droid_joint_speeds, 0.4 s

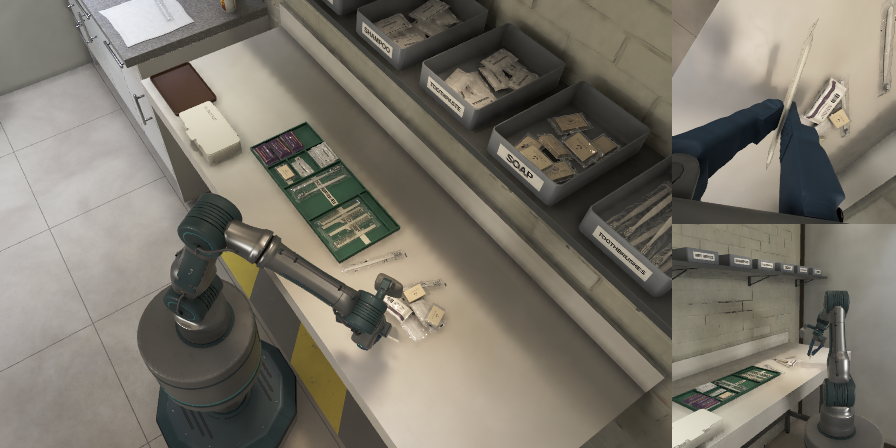R joints 56 13 102 21 64 -3, 373 -373 74, 29 14 -95, 84 44 32, 3. Torso joints 18. Base. Camera -61 -843 1422, 32 49 -81, 84 -55 0

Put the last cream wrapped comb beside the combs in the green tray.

[-0.50, -0.05, 0.10, 0.04, 0.09, -0.44, 1.00, 0.000, 0.000, 0.000, 0.000]
